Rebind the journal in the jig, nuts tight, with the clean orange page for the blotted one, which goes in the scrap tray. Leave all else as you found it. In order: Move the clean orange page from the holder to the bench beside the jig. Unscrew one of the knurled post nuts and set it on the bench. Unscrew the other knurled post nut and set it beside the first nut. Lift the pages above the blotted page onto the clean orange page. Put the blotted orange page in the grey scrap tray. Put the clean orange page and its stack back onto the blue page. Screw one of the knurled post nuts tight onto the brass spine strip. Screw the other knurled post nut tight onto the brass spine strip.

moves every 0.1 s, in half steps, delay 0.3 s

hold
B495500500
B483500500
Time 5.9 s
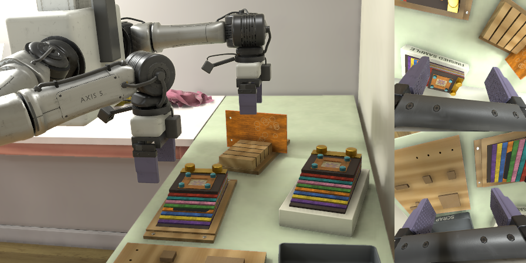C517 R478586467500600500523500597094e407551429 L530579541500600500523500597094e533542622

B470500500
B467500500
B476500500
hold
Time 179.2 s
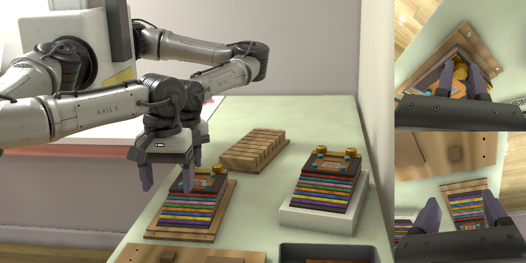C517 R482597470500600500403500523070e413549427 L490615542500600500595500531023e536562609

L498500499500618500500
L498500499500618500500
L498500499500618500500
L498500499502618501500
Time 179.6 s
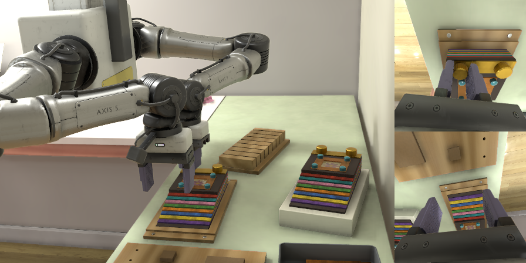C517 R482597470500600500403500523070e413549427 L490615542500600500587500451023e537557608

L498500499502618501500
L498500499500618500500
L498500499500616500500
L500500500500618500500e499478494
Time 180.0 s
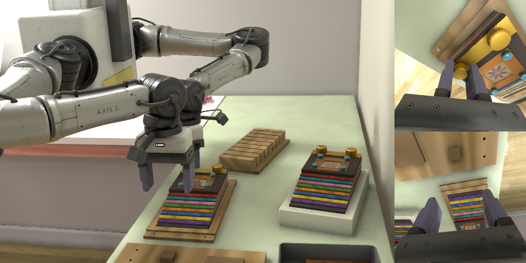C517 R482597470500600500403500523070e413549427 L490615542500600500522500402023e537553607

L500500500500618500500
L500500500500618500500
L499500502500618500500
L499500502500618500500
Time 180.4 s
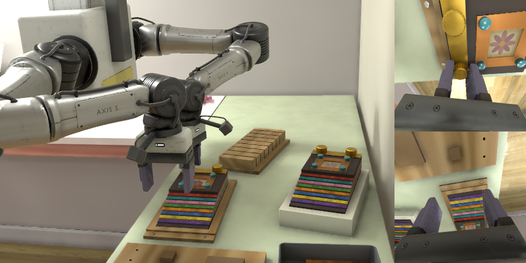C517 R482597470500600500403500523070e413549427 L490615542500600500442500418023e537549606

L499500502500618500500
L500500500500612500510
L500500500500584500507
L500500500500542500500
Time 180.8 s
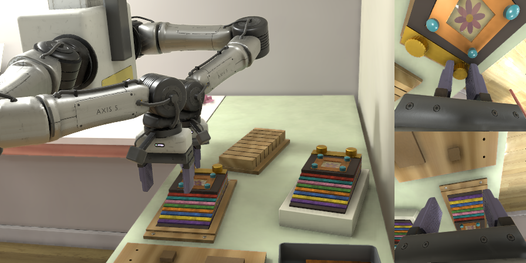C517 R482597470500600500403500523070e413549427 L490615542500600500401500488023e537546606

L500500500500476500500
L500500500500418500500e498506499
L502500501500388500500
L500500500500382500500
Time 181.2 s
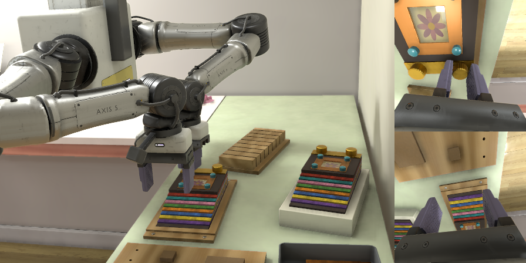C517 R482597470500600500403500523070e413549427 L490615542500600500411500545030e536544605

L500498500500382500500
L500500500500382500500
L500500500500382500500
L500500500500382500500e501512503
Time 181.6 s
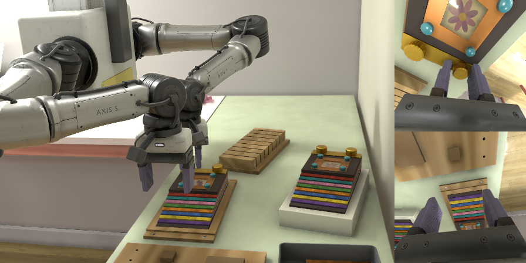C517 R482597470500600500403500523070e413549427 L490615542500600500402500479030e537546606

L500500500500384500500
L500500500500382500500
L500500500500382500500
L500500500500382500500
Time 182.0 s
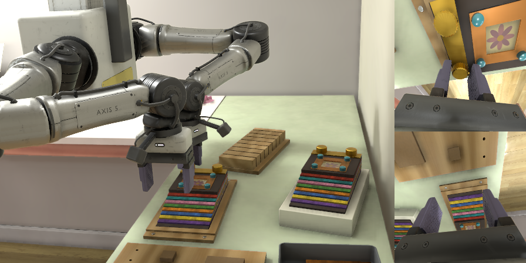C517 R482597470500600500403500523070e413549427 L490615542500600500450500414030e537549607

L500500500500382500500
L500500500500382500500e499514502
L500500500500384500500
L500500500500384500500
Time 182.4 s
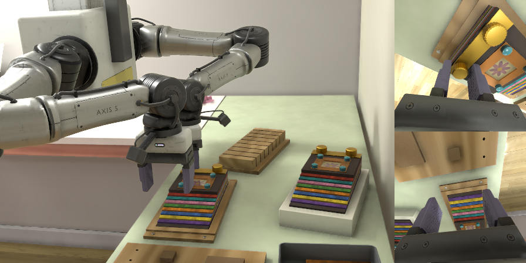C517 R482597470500600500403500523070e413549427 L490615542500600500530500405030e537553608

L500500500500382500500
L500500500500382500500
L500500500500382500500
L500500500500382500500
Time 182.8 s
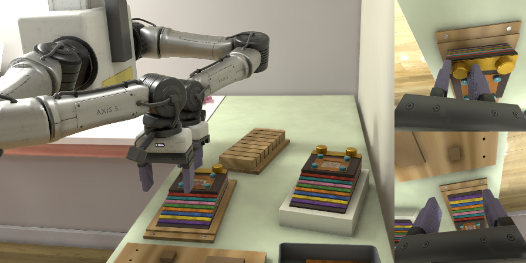C517 R482597470500600500403500523070e413549427 L490615542500600500591500458030e537557608

L500500500500382500500
L500500500500382500500e497522505
L500500500500382500500
L500500500500384500500
